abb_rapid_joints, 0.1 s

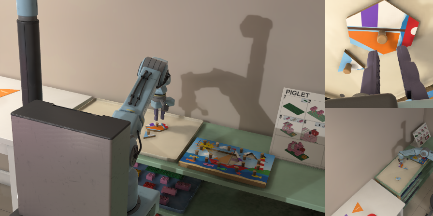R joints -6 67 13 52 -34 73 -57, 736 129 61, -1 0 -100, 80 -60 0, 22. Torso joints 499. Base. Camera -910 -489 859, 87 31 -39, 37 -93 7
MoveAbsJ [-5.8,67.1,12.8,52.3,-34.0,73.4,-56.5], vmax, fine, tool0;
g_MoveTo 22.2;
Set_torso [498.9];
Set_base [0.0,0.0,0.0];

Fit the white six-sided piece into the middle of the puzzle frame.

MoveAbsJ [-5.6,67.5,13.1,52.3,-33.5,72.7,-56.2], vmax, fine, tool0;
Set_base [0.0,0.2,0.0];
